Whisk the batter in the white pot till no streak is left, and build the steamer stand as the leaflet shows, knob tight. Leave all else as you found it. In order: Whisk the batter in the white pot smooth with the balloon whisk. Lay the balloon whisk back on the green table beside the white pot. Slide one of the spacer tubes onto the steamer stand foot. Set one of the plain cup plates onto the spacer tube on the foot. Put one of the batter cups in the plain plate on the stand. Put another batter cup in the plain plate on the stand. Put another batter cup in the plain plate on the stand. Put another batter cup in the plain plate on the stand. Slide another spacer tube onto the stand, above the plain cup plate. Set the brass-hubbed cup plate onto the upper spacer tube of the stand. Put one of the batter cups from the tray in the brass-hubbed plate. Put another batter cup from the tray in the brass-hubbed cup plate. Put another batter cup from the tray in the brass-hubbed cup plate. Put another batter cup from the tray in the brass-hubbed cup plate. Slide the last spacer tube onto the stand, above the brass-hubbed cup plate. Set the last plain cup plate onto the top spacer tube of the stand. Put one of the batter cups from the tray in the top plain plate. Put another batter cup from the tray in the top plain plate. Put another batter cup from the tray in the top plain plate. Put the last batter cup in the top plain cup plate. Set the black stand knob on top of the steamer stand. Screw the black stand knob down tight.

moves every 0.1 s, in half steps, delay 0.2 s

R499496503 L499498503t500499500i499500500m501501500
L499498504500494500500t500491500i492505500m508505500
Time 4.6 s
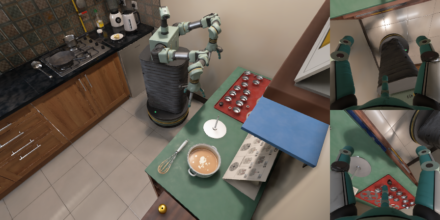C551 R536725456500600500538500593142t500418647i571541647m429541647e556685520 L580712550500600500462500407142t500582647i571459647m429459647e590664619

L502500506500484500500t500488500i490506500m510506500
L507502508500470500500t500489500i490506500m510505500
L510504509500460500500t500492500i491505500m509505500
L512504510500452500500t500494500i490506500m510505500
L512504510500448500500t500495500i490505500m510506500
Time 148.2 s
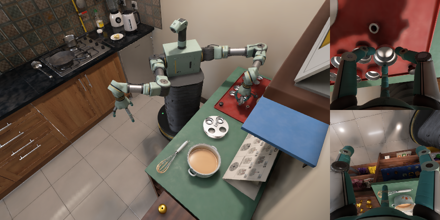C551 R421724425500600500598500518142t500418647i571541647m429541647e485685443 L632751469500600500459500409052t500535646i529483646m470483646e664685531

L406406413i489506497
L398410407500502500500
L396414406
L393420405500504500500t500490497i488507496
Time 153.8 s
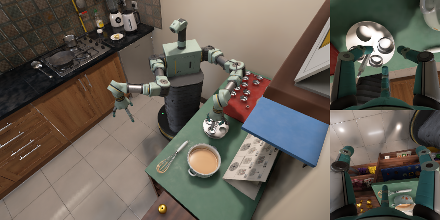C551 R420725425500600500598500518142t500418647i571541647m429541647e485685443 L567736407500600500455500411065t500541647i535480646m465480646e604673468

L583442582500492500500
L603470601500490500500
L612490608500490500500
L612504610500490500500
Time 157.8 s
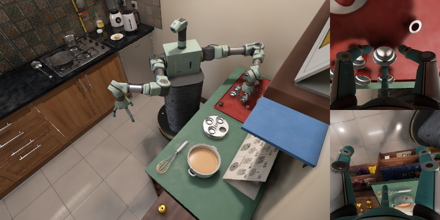C551 R421724425500600500598500518142t500418647i571541647m429541647e485685443 L644761483500600500477500403069t500543646i537479646m463479646e667695549

Lt500495500i496502500m504502500
Lt500495500m504502500
Li497502500m504502500
Lt500499500i499501500m501501500
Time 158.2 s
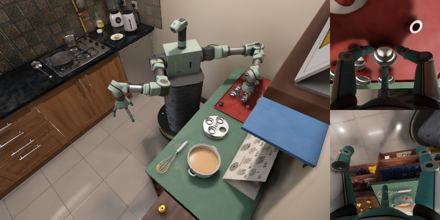C551 R421724425500600500598500518142t500418647i571541647m429541647e485685443 L644762483500600500477500403058t500536647i533481646m468481646e667695549

Lt500494498i492505498m508505498
Lt500488496i486508495m514509495
Lt500487496i485509495m515509495
L496494501t500489497i487508496m513508496
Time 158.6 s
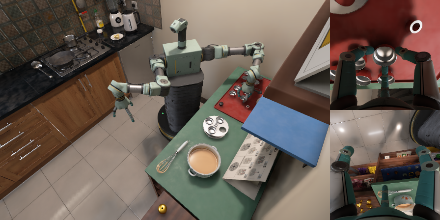C551 R421724425500600500598500518142t500418647i571541647m429541647e485685443 L644762483500600500477500403054t500534646i531482646m470482646e667695549

L496476501t500490497i488507497
L496452501t500491497m511507496
L494422494i489506497e498476490
L486402484500502500500t500492498m510506497e497460480
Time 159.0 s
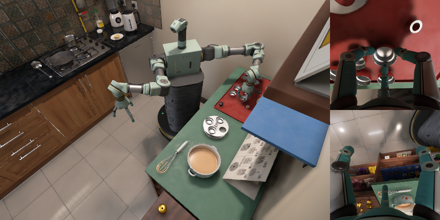C551 R421724425500600500598500518142t500418647i571541647m429541647e485685443 L644760483500600500477500403052t500533646i530482646m470483646e667694549

L465402457500508500500i490506497
L442412429500512500500
L423426405500516500500
L411436390500518500500
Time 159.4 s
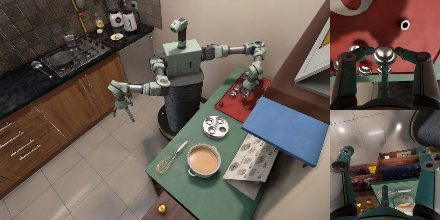C551 R421724425500600500598500518142t500418647i571541647m429541647e485685443 L642748480500600500475500403053t500534646i530482646m470483646e666688544

L407444385500520500500
L404448382500520500500
L404452382500520500500m509506497
L404454382498518501500
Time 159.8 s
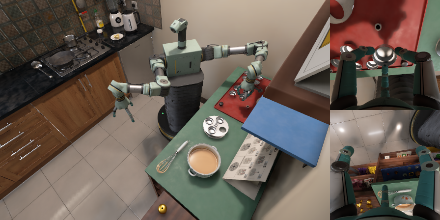C551 R421724425500600500598500518142t500418647i571541647m429541647e485685443 L629738464500600500466500406053t500534646i530482646m470483646e660678524

L403454380498518501500i491506497
L401456381498518501500
L401456381498518501500
L402458382498518501500
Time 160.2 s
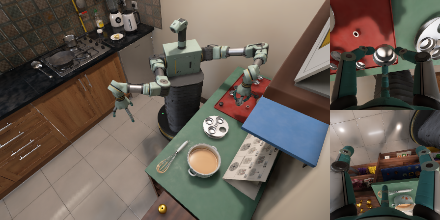C551 R421724425500600500598500518142t500418647i571541647m429541647e485685443 L616732446500600500457501410053t500534646i530483646m470483646e649671504

L402458382498518501500
L400458383498518501500
L401462385500518500500
L403472391499518498500
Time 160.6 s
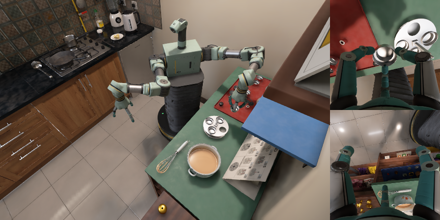C551 R420725425500600500598500518142t500418647i571541647m429541647e485685443 L601726427500600500449500414053t500534646i530483646m470483646e633667488

L424510413497514499500
L447554443497510499500
L475594471
L490612489
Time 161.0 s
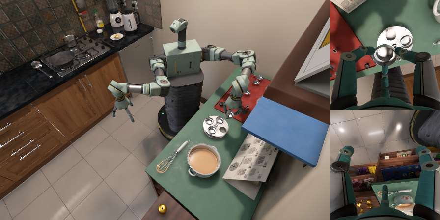C551 R420725425500600500598500518142t500418647i571541647m429541647e485685443 L587723411500600501442501419053t500534646i530483646m470483646e616667475

L497610499
L501596502
L501566502
hold
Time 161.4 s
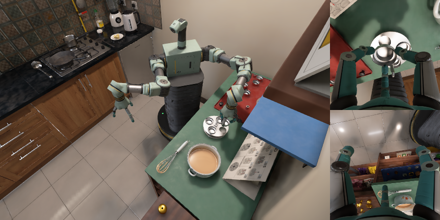C551 R420725425500600500598500518142t500418647i571541647m429541647e485685443 L585739409501600500441501420053t500534646i530483646m470483646e616677472

hold
hold
hold
hold
